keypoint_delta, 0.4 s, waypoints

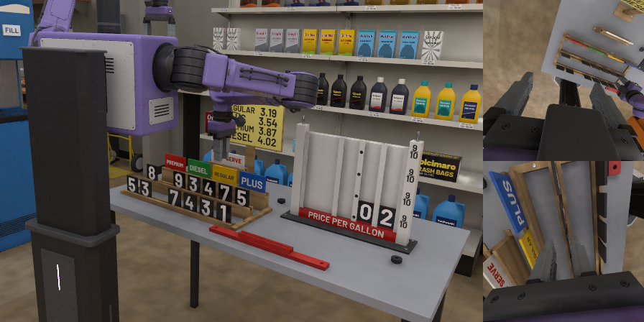R -54 364 1409, 0 100 0, -58 0 -82, 26. L -312 -5 1688, 0 100 0, 91 0 -42, 94. Base. Camera 558, 1 26 97, 100 -4 0

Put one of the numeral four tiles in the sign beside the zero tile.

R460578523500499501500499501 L500500500
